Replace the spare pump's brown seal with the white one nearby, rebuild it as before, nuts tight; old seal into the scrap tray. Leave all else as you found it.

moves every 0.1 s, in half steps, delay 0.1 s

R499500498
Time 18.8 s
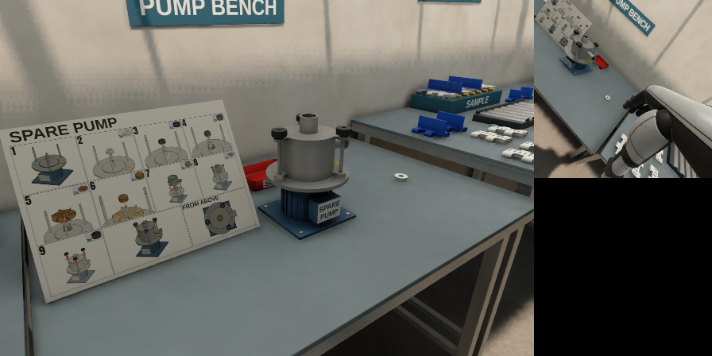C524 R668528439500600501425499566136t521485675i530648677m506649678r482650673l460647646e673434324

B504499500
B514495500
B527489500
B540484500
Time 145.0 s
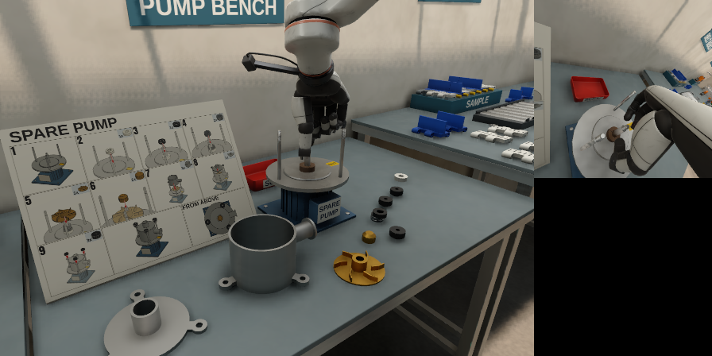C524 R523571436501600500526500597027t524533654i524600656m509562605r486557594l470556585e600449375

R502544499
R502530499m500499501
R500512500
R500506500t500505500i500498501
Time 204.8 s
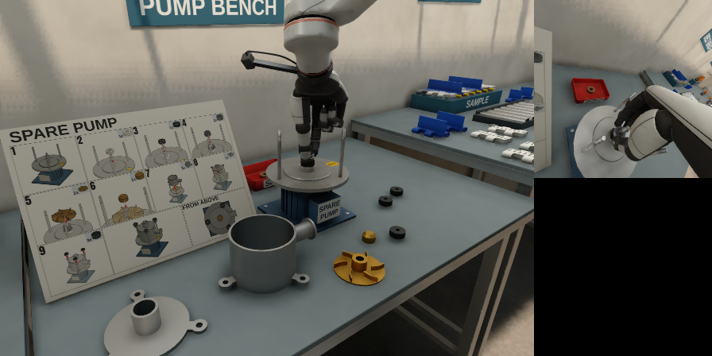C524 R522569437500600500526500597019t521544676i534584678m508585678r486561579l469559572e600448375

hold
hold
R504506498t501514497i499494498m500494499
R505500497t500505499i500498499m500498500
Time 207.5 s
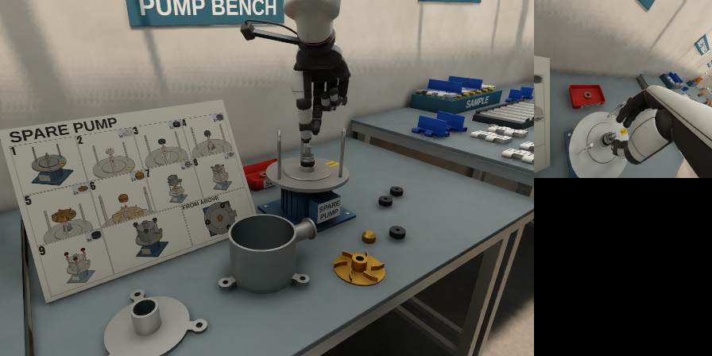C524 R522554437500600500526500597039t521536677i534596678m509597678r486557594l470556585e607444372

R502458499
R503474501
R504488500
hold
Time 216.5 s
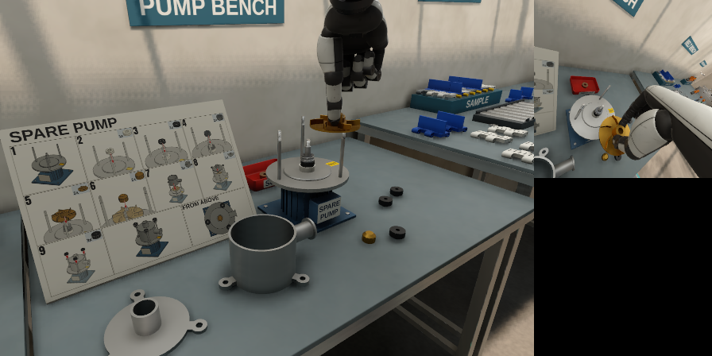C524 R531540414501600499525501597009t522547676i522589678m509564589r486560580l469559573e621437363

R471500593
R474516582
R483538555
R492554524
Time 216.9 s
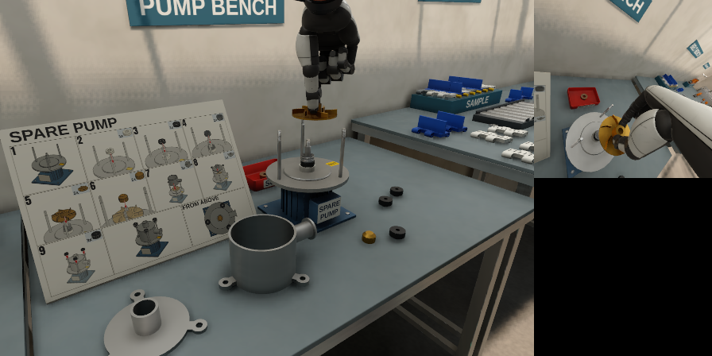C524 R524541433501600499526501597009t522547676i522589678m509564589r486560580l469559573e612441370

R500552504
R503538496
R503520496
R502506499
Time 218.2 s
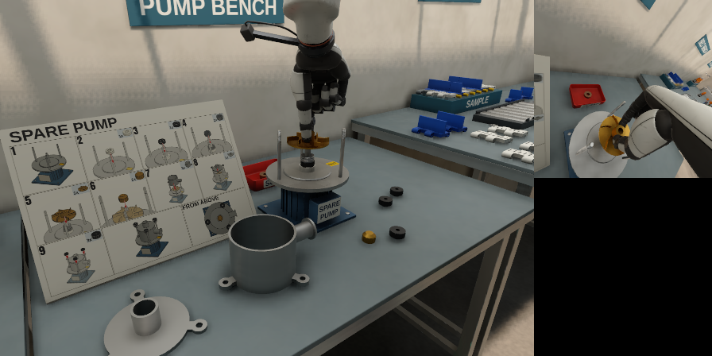C524 R522558437500600500526500597008t522547676i522589678m509564589r486560580l469559573e605445373

R503522501
R504520500
R504516500
R503512501
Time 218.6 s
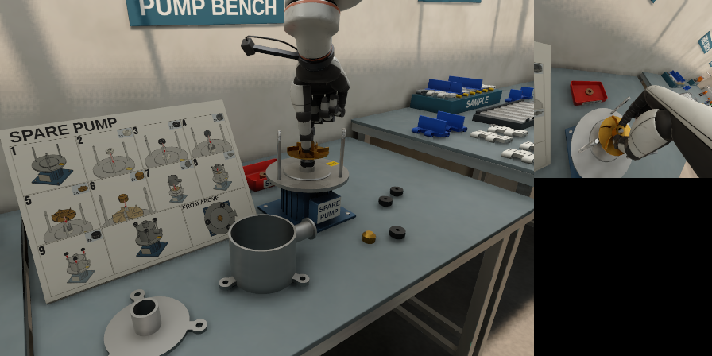C524 R522563436500600500526500597009t522547676i522589678m509564589r486560580l469559573e603446374

R503506501
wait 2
R503502501t501511497i502489497
R503498501t501500500i500499500
Rt500499500i500501500
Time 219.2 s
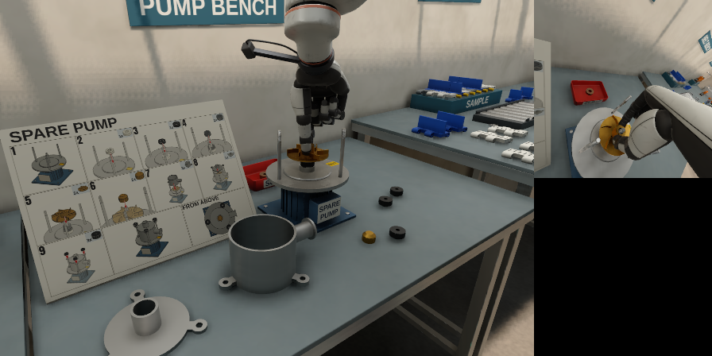C524 R522564436500600500526500597009t522546676i522589678m509564589r486560580l469559573e603447374

Rt500499500i500502500
Rt500499500i500502500
Rt500498500i500503500
R504498500t500494500i499505500m500498506r500499502l500499502
Rt500493500i499506500m500499506r500498509l501497508
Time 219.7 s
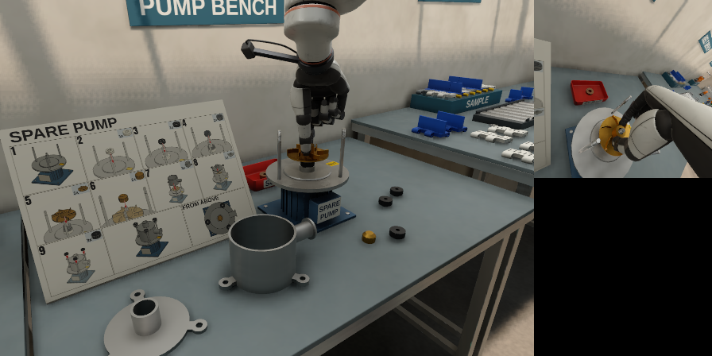C524 R522564437500600500526500597014t521543677i522592678m509564589r486560580l469559573e603447374

Rt500496500i499503500m500498511l500499506
Ri500499500m500500507r500499505l500499503
Ri500498500m500501506r500500503l500500502
Rm500501505r500500503l500500502
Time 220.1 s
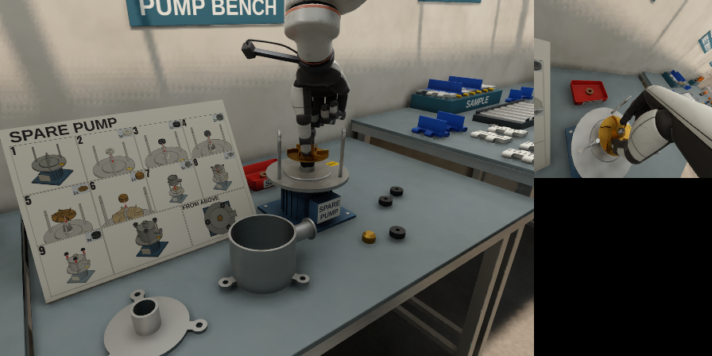C524 R522564437500600500526500597020t521537676i521596678m509562600r486558588l469557579e603447374

Rm500500503l501500502
Rm499500503r500500503l501500502
Rm499500502l501500502
R503488501m500500502r500499502l500500502
R503476501m500500502l500499502
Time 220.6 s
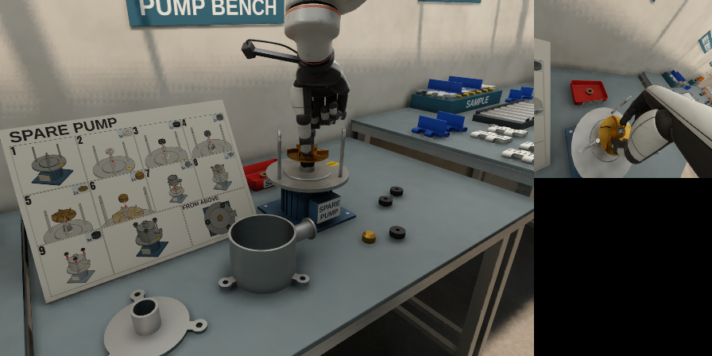C524 R522564437500600500526500597020t521538676i521596678m509562604r486558593l470557582e603447374

R503454501
R502438499
R502428499
R502430499l501500501
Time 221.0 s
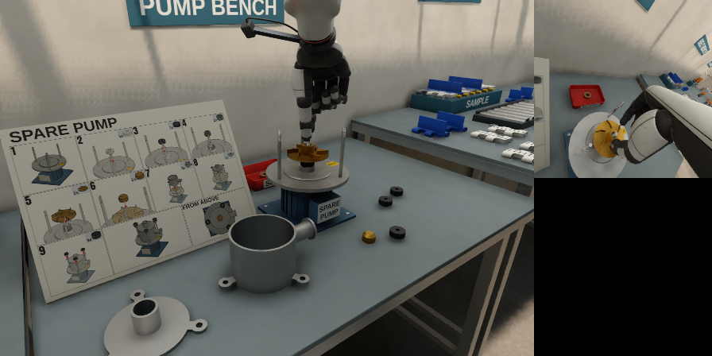C524 R522553437500600500526500597020t521538676i521596678m509562605r486557594l469556584e606444373

R503450501
R503468501
R503486501
R502494499
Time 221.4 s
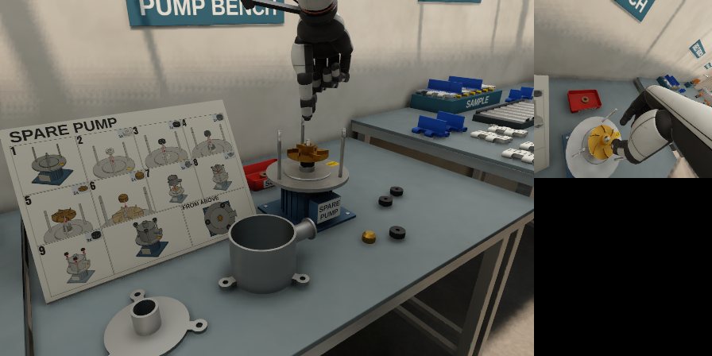C524 R522544437500600500526500597020t521538676i521596678m509562605r486557594l470556585e610442371

hold
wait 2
Rt500495502i500508502m500500506
Rt500479503i502521503m498507532
Rt500463502i506538502m498539562
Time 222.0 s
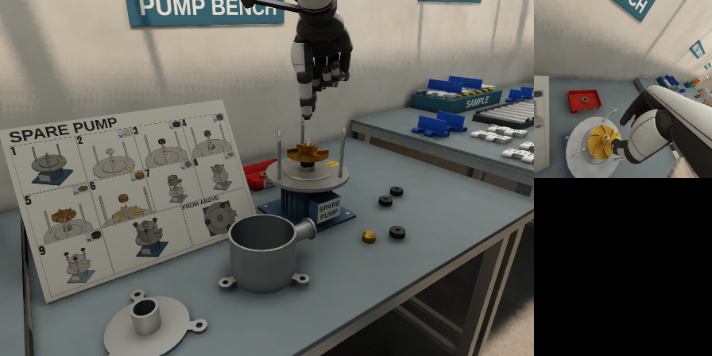C524 R522544436500600500526500597022t521537677i521597679m509562607r486557594l470556585e610442371

Rt500456497i506541497m499571563
Rt500466496i509530496m502571539
Ri506516496m502551511
Ri505506498m502525500
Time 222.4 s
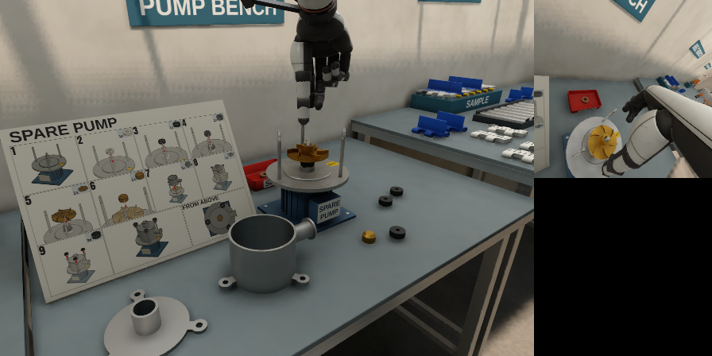C524 R522544437500600500526500597121t521491677i529643678m507625678r486557594l470556585e610442371

Ri502502500
hold
R504492500t500509501i500491501m500494500
R504482500t500515501i500485501m500488500
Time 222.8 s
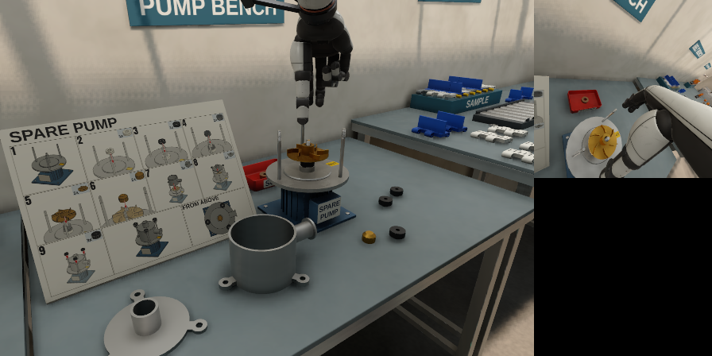C524 R522544437500600500526500597136t521484675i534649677m509649678r486557594l470556585e610442371

R512472492500502500500t500516501i500485501m500488500
R526468476500506500500t500513500i500487500m500488500
R539472462500508500500t500513500i500487500m500488500
R549488455500510500500t500514500i500488500m500488500
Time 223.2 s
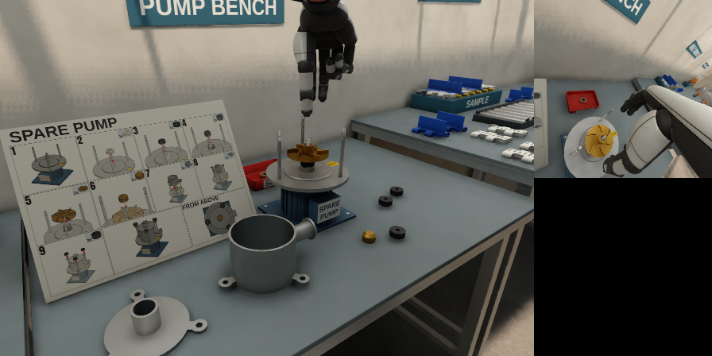C524 R525539434500600500528500596110t521502677i533631678m509636678r486557594l470556585e614441370

R552502452500510500500t500514500i500488500m500488500
R553512449499510498500t500512500i500488500m500488500
R551518450499510498500t500510500i500488500m500488500
R550524453499510498500t500509500i500488500m500488500
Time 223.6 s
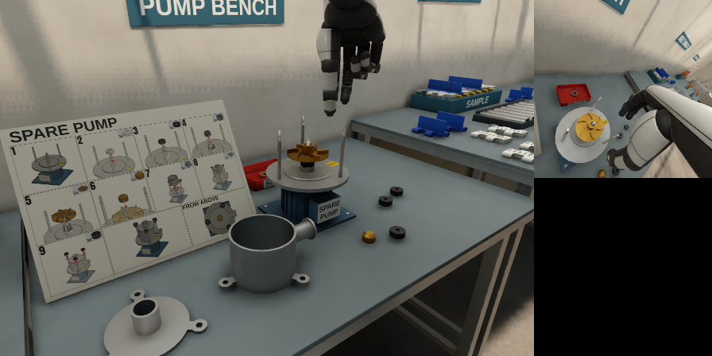C524 R535539424499600500535500594078t521518677i533615678m509620678r486557594l470556585e622437365

R548528453499510498500t500508500i500488500m500488500
R547536456499510498500t500508500i500495500m500488500
R541544461497508499500t500508500i500495500m500494500
R535552467497506499500t500502500m500495500
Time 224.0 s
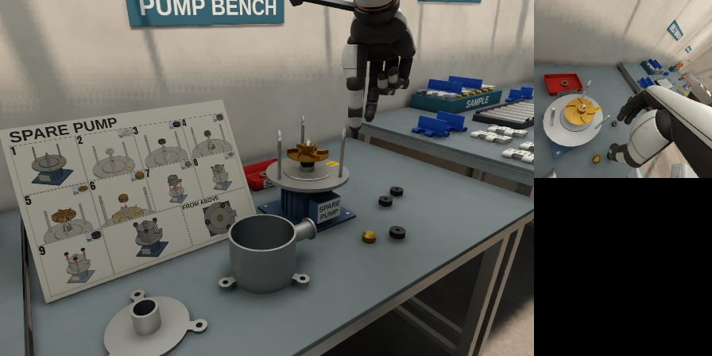C524 R545545414500600501541499591053t521529677i533601678m509605678r486557594l470556585e627436362

R529558472499506498500t500503500m500497500
R521564480499506498500
R516568487t501510498i500495499m500495498r500501497l500500497
R510568493498502501500t500501500i500499500m500499500r499500500l500499500
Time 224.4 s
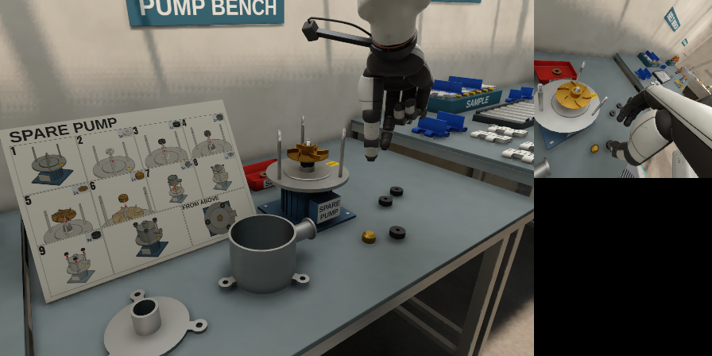C524 R551558408500600501546499589045t521533677i533599678m509600678r486557594l470556585e625436362

R507568496r500500501
R504570500500502500500l500500502
R503570501500502500500i500501500
R502570499
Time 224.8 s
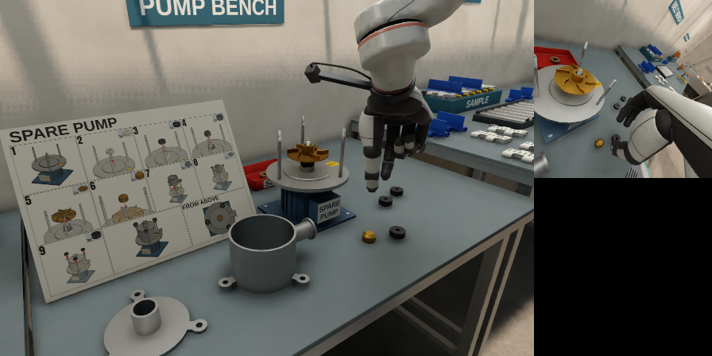C524 R553573407500600500547500588042t521535676i533598678m509598678r486557594l470555585e616439363

R503568501499502503500
R503568501
R503558501500502500500
R502540499
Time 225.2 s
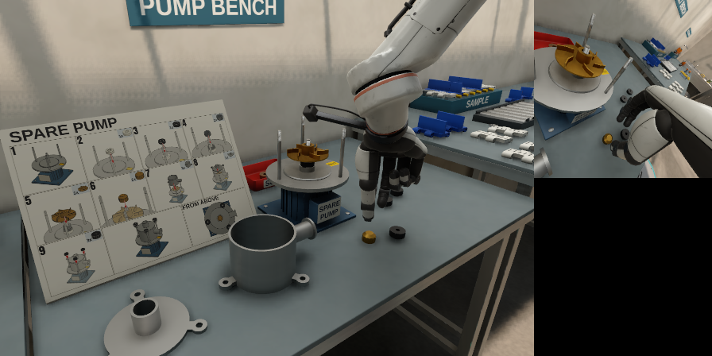C524 R552589407500600500548500588043t521534677i533598678m509598678r486557594l470556585e605444365

R502522499
R503508501
hold
hold
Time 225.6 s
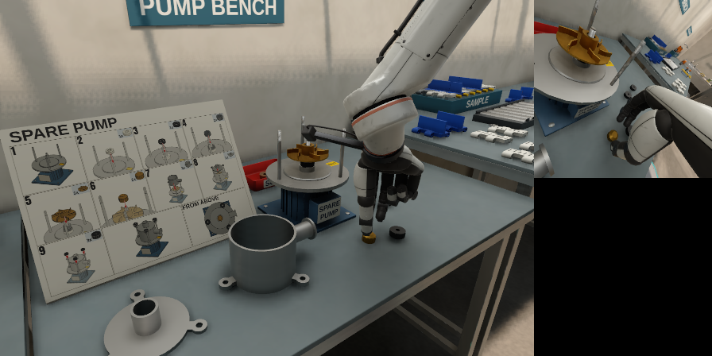C524 R553596407500600500549500587043t521534677i533598678m509598678r486557594l470556585e600447366

R501506497
R498514496
R498526496
R499534498
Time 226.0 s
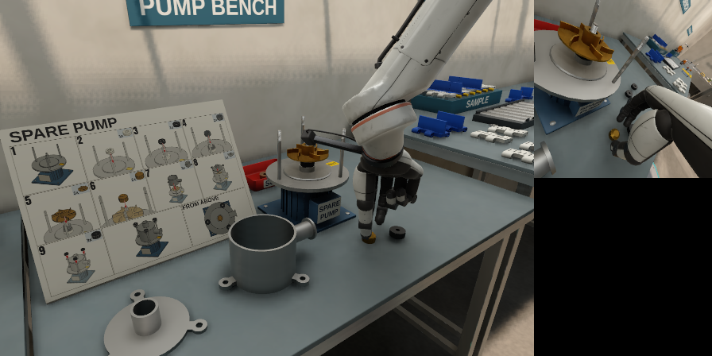C524 R552598406500600500549500587043t521534677i533598678m509598678r486557594l470556585e598448366

R502532499
R502520499
R503508501
R503502501
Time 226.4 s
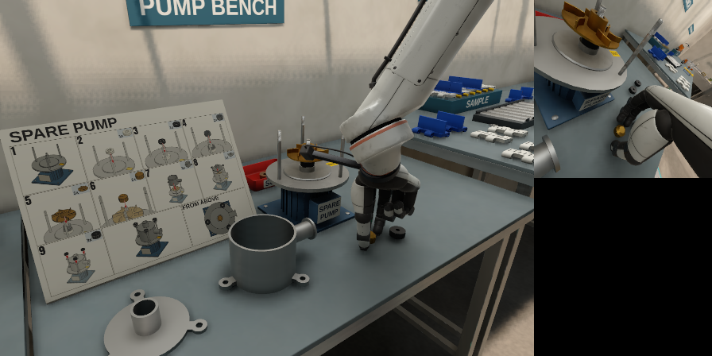C524 R552604406500600500549500587042t521535676i533598678m509598678r486557594l470556585e594452366

Rt500505500i500495500m500495500
Rt500511500i500490500m500489500
Rt500512500i500489500m500488500
Rt500512500i500488500m500488500
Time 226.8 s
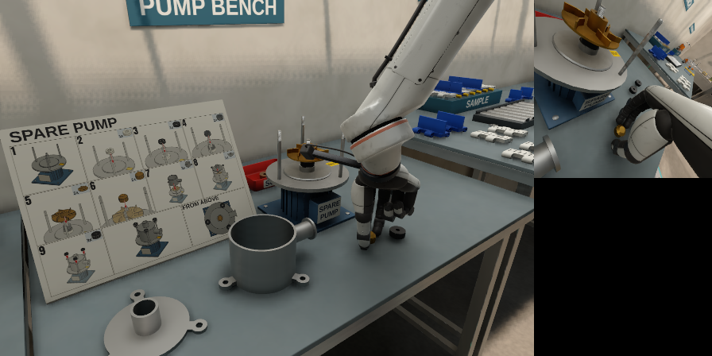C524 R552604406500600500549500587031t521539677i534591678m509591678r486557594l470556585e594452366

Rt500511500i500495500m500502500
Rt501501500i500495500
Rt501506498i500498499m500496498r500500499l501500499
Rt502515495i498492497m499488497r500500496l501500496
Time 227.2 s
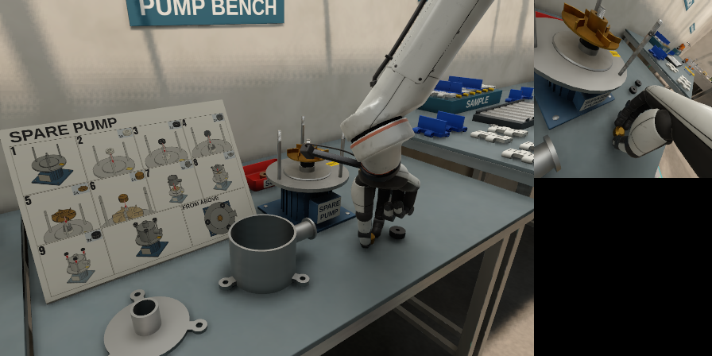C524 R552604406500600500549501587021t521545678i534585679m509590678r486557594l470556585e594451366

Rt503526491i498488495m499483495
Rt503528490i498487495m499487495r500500496l501501496
Rt503528490i498487496r500500496l501501496
Rm499488495r500500496
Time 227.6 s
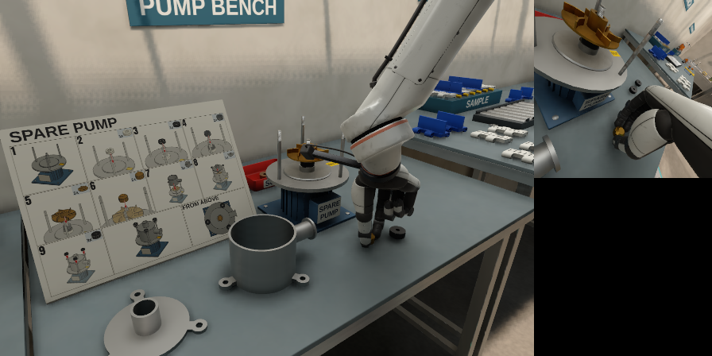C524 R552604406500600500549500587016t521546676i534583677m509584678r486557589l470556581e594452366

Rr500501496l500501497
Rr499501496l500501497
hold
R504496500i497487495m500487495r499501496l500501497
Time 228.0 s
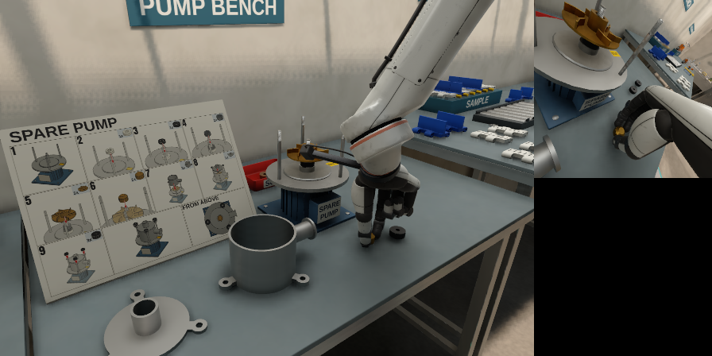C524 R552604406500600500549500587016t521547676i534584678m508584678r486558584l470558576e594452366

R504484500
R503468501500496500500m500487494r500501497l500501497
R501450502500490500500
R503432501500484500500r500502498
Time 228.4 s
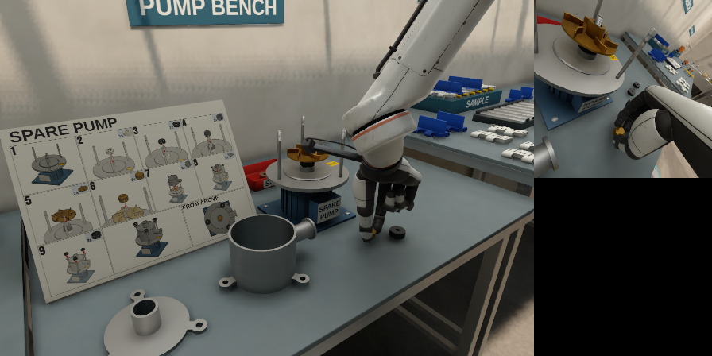C524 R552599406500600500547500588016t521547676i534584678m509584678r486558581l469559573e596450366

R502412499500478500500
R502400499500472500500
R503394501500470500500
R503392501500468500500
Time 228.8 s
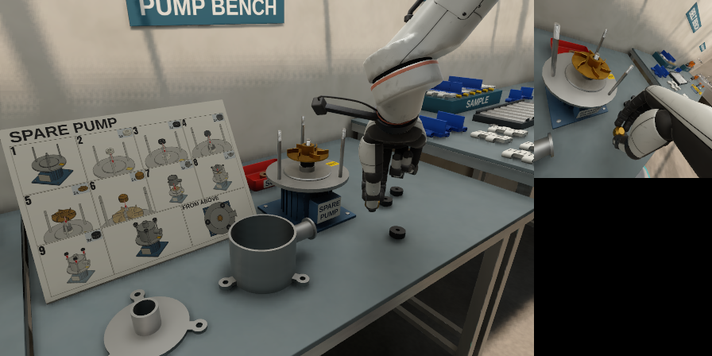C524 R552580406500600500530500595016t521547676i534584678m509584678r486560580l469559572e613440363

R501390502500468500500
R498394505500468500500
R491398513500466500500
R477410525499464498500
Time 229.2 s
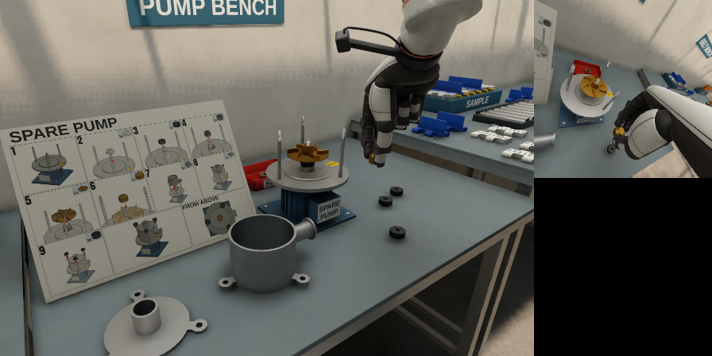C524 R551557406500600500506500600016t521547676i534584678m509584678r486560580l469559572e636434360

R463428538499464498500
R449450555500464500500
R437472567501464502500
R430488575501466502500t502526491m499486494r499502499
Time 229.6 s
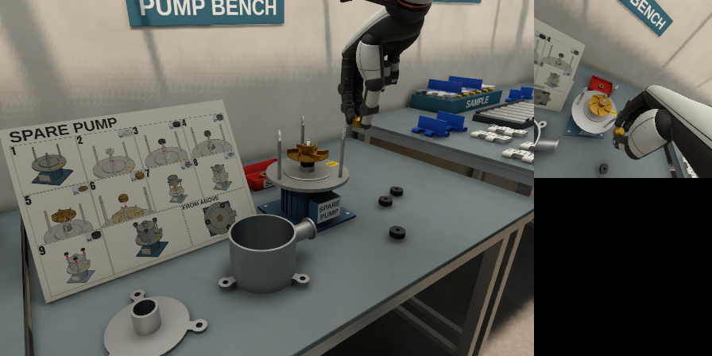C524 R542543416501600500478501598016t521547676i534584678m509584678r486560580l469559572e644433359

R427500577501468502500
R429508576501470502500
R436514568502472504500
R456528547502480504500
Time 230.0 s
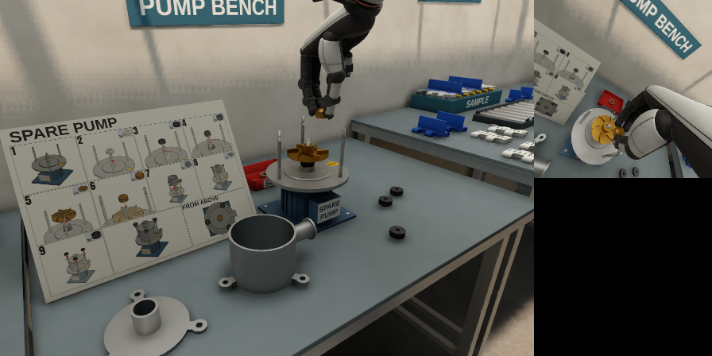C524 R527543432502600499456501590016t521547676i534584678m509584678r485561579l469559572e632435365

R481548521502488504500
R497554504
R504542498502498504500
R504526498
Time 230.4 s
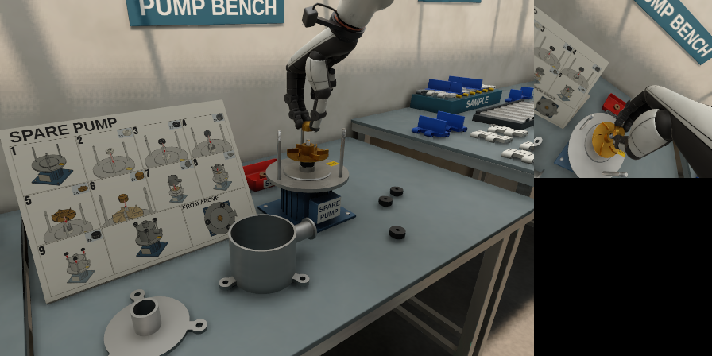C524 R522552436501600500448501586016t521547676i534584678m509584678r485561579l469559572e624437370

hold
hold
hold
R502504499
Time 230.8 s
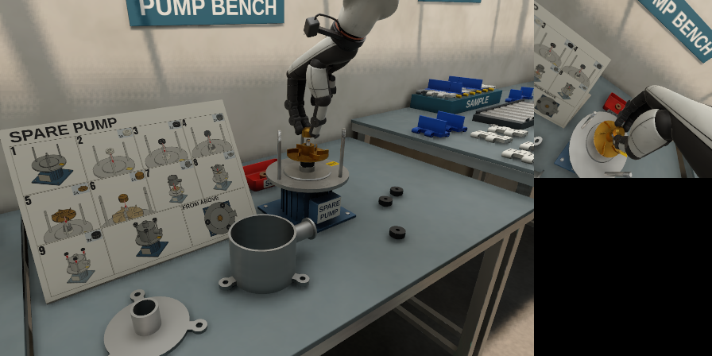C524 R522555436500600500448500585016t521547676i534584678m509584678r485561579l469559572e623437371

R501512497
R504516498
R504516498
R502516499
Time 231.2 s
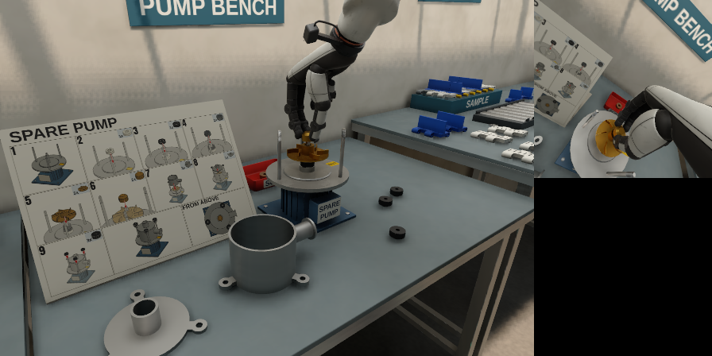C524 R522557436500600500448500585016t521547676i534584678m509584678r485561579l469559572e622438371

R502514499
hold
hold
R502508499498538501500
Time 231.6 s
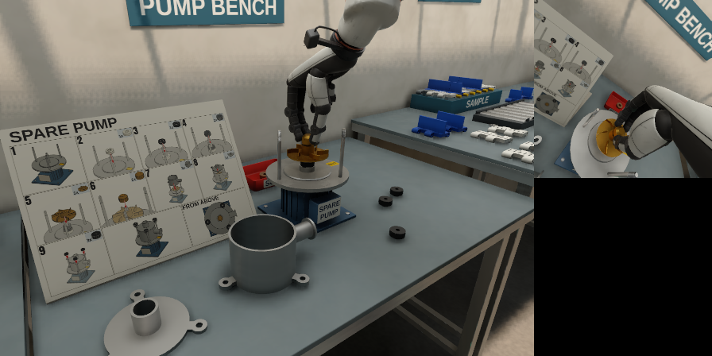C524 R522559436500600501448499585016t520546676i533583677m509584678r485561579l469559572e621438372

R502506499500576500500
R502506499502592499500
R502506499502598499500
R502506499499600498500
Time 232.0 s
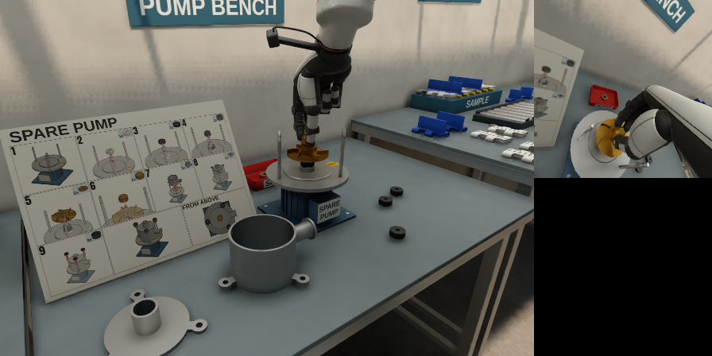C524 R522559436499600501499499600016t520546676i533583677m509584678r485561579l469559572e613441372

R502506499499600498500
R501504497499588498500t502517495i499492497m500491496
R501500497499550498500t500504499i500498499m500498499
R502496499t500499500i500501500m500501500l500500501
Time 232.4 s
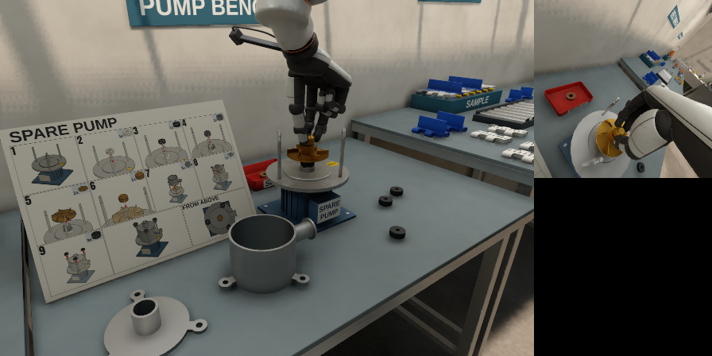C524 R522559436499600501561500579016t520546676i534584677m509584678r485561579l469559572e597451376

Rt500498500i499501500l500500501
Rt500498500i499502500m500501500l501500500
Rt500498500i500502500m500501500l501500500
Rt501494500i500507500m500508500r500499502l501499502
Rt501490500i500514500m500514499r501497508l500499502
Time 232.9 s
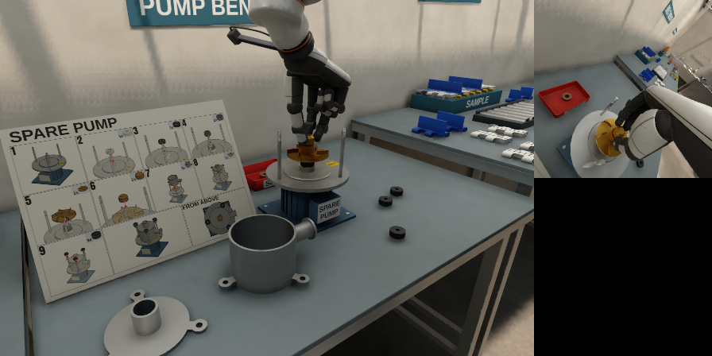C524 R522559436500600500563500578022t519543676i533587678m509587678r485561579l469559573e595452376

Rt501492500i500511500r500498505l501497507
Ri500506500m500506500r500498509l501499504
Rt501499500m500500501r500499507l502497505
Rr500499507l501498504
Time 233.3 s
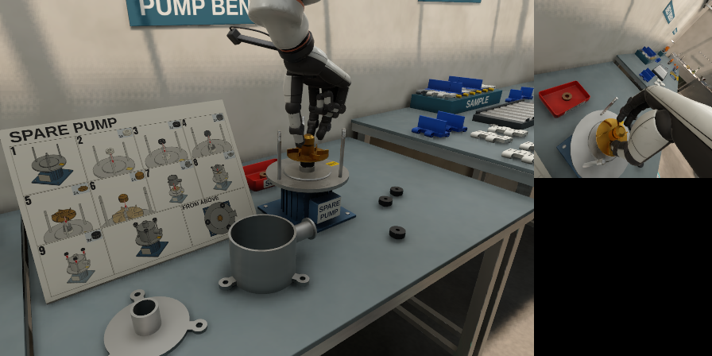C524 R522559436500600500562500578044t520535676i534599678m509600677r486559586l469556578e595452376

R506500504m500499500r500500503l501498504
R514504515r500500502
R518508527l501501502
R509506536
